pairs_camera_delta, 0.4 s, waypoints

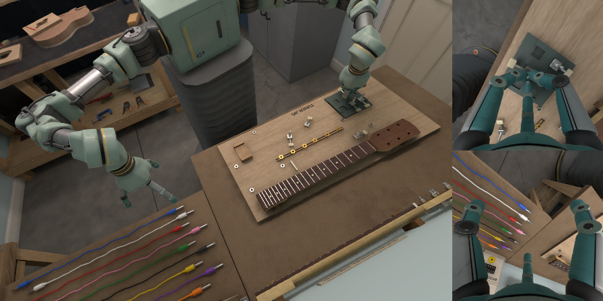R -224 117 652, 17 52 84, 83 -53 17, 142, tips 0 -82 147, 71 41 147, -71 41 147. L 479 -234 849, 28 25 92, 96 -7 -27, 4, tips 0 11 146, 8 -4 147, -9 -5 146. Base. Camera 739, -16 -52 -84

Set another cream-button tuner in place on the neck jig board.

R: position x=+0 y=+0 z=+0 | L: position x=+1 y=+4 z=+8 rotation rx=+5.9 ry=+0.4 rz=+0.5 grip=-4 thumb thumb_x=+0 thumb_y=-9 thumb_z=-5 index index_x=-10 index_y=+7 index_z=-7 middle middle_x=+10 middle_y=+6 middle_z=-6 | base forward=+0 left=+0 turn_left=+0.0
